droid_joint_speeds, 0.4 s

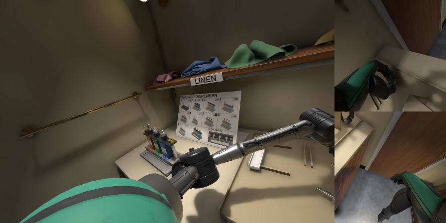R joints 37 54 -10 144 47 -101 46, 448 -217 93, 0 0 -100, 100 1 0, 96, tips 15 -12 123, 21 106 124, 4 106 125, -13 107 122, -28 104 102. L joints 78 35 -52 79 48 -69 25, 710 187 30, 0 -1 -100, -99 16 -1, 17, tips 15 -31 124, 23 -63 125, 6 -63 125, -10 -40 59, -21 -40 53. Torso joints 123. Base. Head 67 9. Camera 175 85 440, 32 91 -27, 88 -39 -27

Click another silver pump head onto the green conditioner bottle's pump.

[0.00, 0.00, 0.00, 0.00, 0.00, 0.00, 0.00, 0.00, 0.000, 0.000, 0.000, 0.000, 0.000, 0.000, 0.000, 0.000, 0.000, 0.000, 0.000, 0.000, 0.000, 0.000, 0.000, 0.04, 0.18, 0.10, 0.26, 0.01, -0.25, 0.19, 0.98, 0.000, 0.000, 0.000, 0.000, 0.000, 0.000, 0.001, -0.003, 0.002, -0.002, -0.004, -0.004, -0.001, -0.002, -0.004, 0.000, 0.000, 0.000, 0.000, 0.00, 0.00]
